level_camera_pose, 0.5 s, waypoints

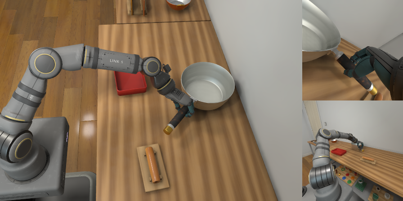R 152 794 527, 20 97 -12, 81 -24 -54, 20, tips 14 18 104, 19 51 105, 5 50 105. Base. Camera 868, 3 81 59, 100 -4 0
R538699382520597488581476446020t500500500i500500500m500500500 B500500500

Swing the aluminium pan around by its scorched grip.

R518698387513597480552476418005t500522493i499489496m499490495
